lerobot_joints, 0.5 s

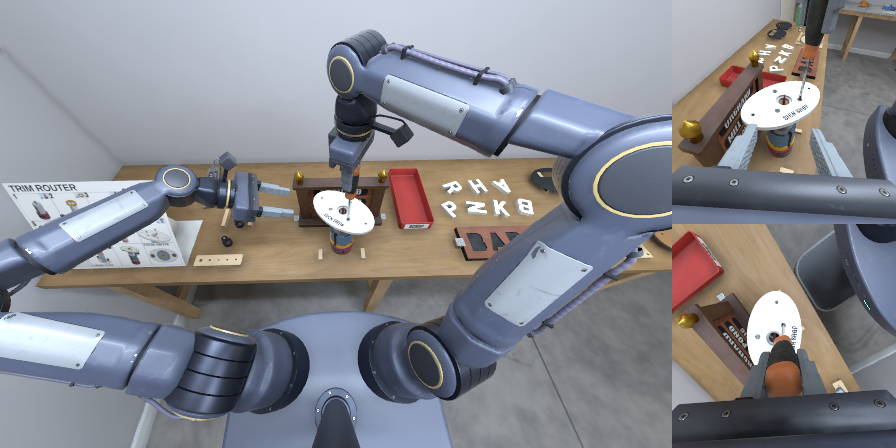R joints -14 21 30 85 -25 91 -14, 398 -56 367, 0 -1 -100, -87 49 -1, 29. L joints 72 42 88 116 -5 43 109, 406 102 290, 16 -87 -47, -98 -18 -1, 60. Torso joints 587. Base. Head -3 56. Camera 42 -3 728, 55 -3 -83, -6 -100 0
{"right_j1.pos": -14.4, "right_j2.pos": 21.4, "right_j3.pos": 29.5, "right_j4.pos": 84.5, "right_j5.pos": -25.2, "right_j6.pos": 91.3, "right_j7.pos": -14.3, "right_grip.pos": 26, "left_j1.pos": 72.0, "left_j2.pos": 42.0, "left_j3.pos": 88.1, "left_j4.pos": 116.2, "left_j5.pos": -4.9, "left_j6.pos": 42.9, "left_j7.pos": 109.1, "left_grip.pos": 55, "t1.pos": 586.5, "forward.pos": 0.0, "left.pos": 0.0, "turn_left.pos": 0.0, "pan.pos": -3.2, "tilt.pos": 56.3}

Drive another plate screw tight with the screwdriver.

{"right_j1.pos": -15.3, "right_j2.pos": 21.1, "right_j3.pos": 28.1, "right_j4.pos": 84.8, "right_j5.pos": -24.7, "right_j6.pos": 90.4, "right_j7.pos": -6.6, "right_grip.pos": 0, "left_j1.pos": 71.9, "left_j2.pos": 42.0, "left_j3.pos": 88.1, "left_j4.pos": 116.2, "left_j5.pos": -4.9, "left_j6.pos": 43.0, "left_j7.pos": 109.1, "left_grip.pos": 55, "t1.pos": 586.3, "forward.pos": 0.0, "left.pos": 0.1, "turn_left.pos": 0.0, "pan.pos": -3.2, "tilt.pos": 56.3}
